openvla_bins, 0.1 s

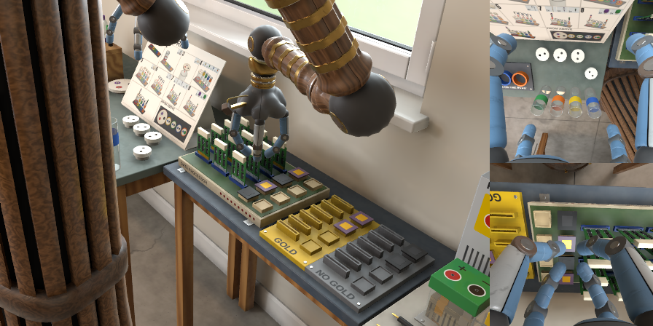R 34 -32 1382, -5 87 50, 8 -49 87, 32, tips 0 -25 179, 25 0 178, 0 26 178, -26 0 178. L -284 -356 1567, -5 84 53, 100 8 -4, 195, tips 0 110 179, 110 0 179, 0 -110 179, -110 0 179. Base. Camera 791, 5 -86 -50

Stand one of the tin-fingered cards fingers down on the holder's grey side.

118 127 137 130 130 128 42 128 128 128 128 128 128 128 128 128 128 128 128 128 128 128 128 128 128 255 128 128 128 128 128 128 128 128 128 128 128 128 128 128 128
